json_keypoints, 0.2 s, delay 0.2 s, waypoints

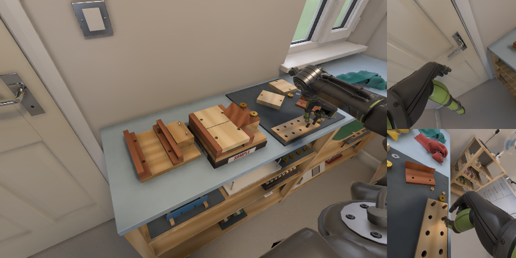R 361 -700 63, -3 -6 -100, -33 -94 7, 9, tips 15 29 124, 15 64 125, 6 43 74, -10 40 66, -21 40 59. L 479 329 318, 0 0 -100, -100 0 0, 96, tips 15 12 123, 21 -106 124, 4 -106 125, -13 -107 122, -28 -104 102. Base. Camera 95 -38 512, 65 -33 -69, -45 -89 0
{"right": {"points": [364.2, -693.2, 182.5, 366.1, -686.6, 61.7, 356.2, -714.2, 63.7], "thumb": [15.2, 29.1, 124.2], "index": [15.1, 63.8, 125.0], "middle": [6.3, 43.1, 73.7], "ring": [-9.7, 40.0, 65.7], "little": [-21.1, 39.5, 59.0]}, "left": {"points": [479.6, 329.2, 437.8, 421.2, 328.9, 318.0, 537.2, 328.6, 317.6], "thumb": [15.3, 12.1, 123.0], "index": [21.1, -105.7, 124.2], "middle": [4.0, -106.2, 125.3], "ring": [-12.5, -106.9, 121.5], "little": [-28.1, -104.4, 102.2]}, "base": [0.0, 0.0, 0.000]}

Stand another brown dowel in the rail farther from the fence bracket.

{"right": {"points": [365.1, -692.0, 177.6, 365.9, -686.6, 56.9, 356.7, -713.2, 58.9], "thumb": [15.5, 29.8, 124.2], "index": [14.7, 63.1, 125.4], "middle": [6.2, 43.3, 73.3], "ring": [-9.7, 40.2, 65.2], "little": [-20.9, 39.5, 59.1]}, "left": {"points": [479.6, 330.1, 437.6, 421.2, 329.6, 317.8, 537.2, 329.3, 317.4], "thumb": [14.9, 11.5, 123.1]}, "base": [0.0, -0.6, 0.000]}
